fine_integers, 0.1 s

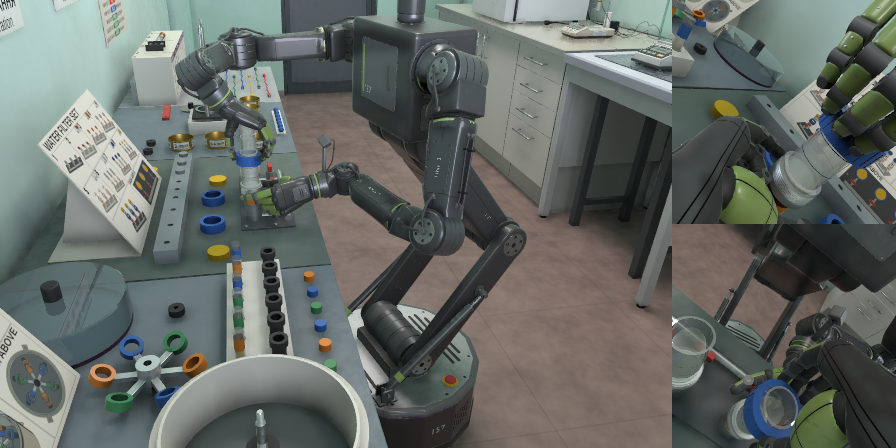R 412 -38 953, 2 -2 -100, -98 18 -3, 52, tips 14 12 124, 21 80 126, 4 78 125, -12 72 121, -27 82 109. L 407 -36 859, 62 -75 -22, -77 -64 0, 45, tips 15 -6 125, 15 -88 125, 6 -43 75, -10 -40 66, -21 -39 60. Base. Camera 747 1131 1409, -38 -80 -47, -90 43 1
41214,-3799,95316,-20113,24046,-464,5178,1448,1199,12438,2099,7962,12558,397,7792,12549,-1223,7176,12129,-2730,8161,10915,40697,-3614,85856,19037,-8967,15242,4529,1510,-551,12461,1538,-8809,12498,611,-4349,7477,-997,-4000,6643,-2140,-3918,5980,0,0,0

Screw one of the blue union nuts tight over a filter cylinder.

41162,-3779,93834,-20114,24046,-462,3713,1648,3249,12238,2033,6568,12358,382,6947,12366,-1226,7174,12132,-2726,8149,10916,40701,-3609,85853,19039,-8968,15241,3850,1510,-951,12461,1538,-8141,12556,610,-4364,7425,-999,-4002,6650,-2113,-3920,5988,-17,-9,1
